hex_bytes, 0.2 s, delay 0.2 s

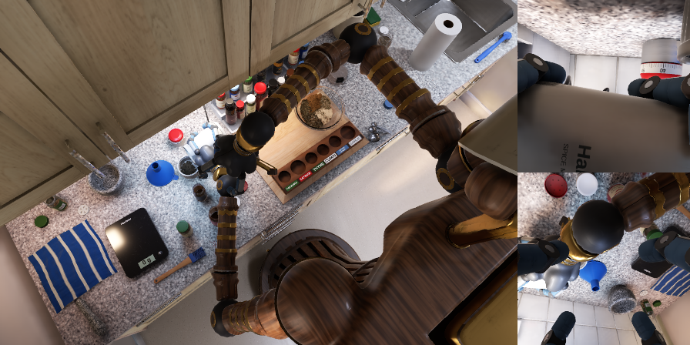R -73 1003 363, -34 94 -4, -88 -33 -35, 105, tips 0 -62 179, 62 0 178, 0 62 178, -63 0 179. L -181 1223 581, -41 37 83, -45 71 -54, 72, tips 0 48 175, 67 2 177, -5 -44 176, -25 -1 175. Base. Camera 1333, 3 94 34, 100 -3 0

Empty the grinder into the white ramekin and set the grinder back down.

80080080080080080076480080080080080080080080080080080080084D7597808147B5B2AB4A80080080080080080080080080080F7FF7FF800800800
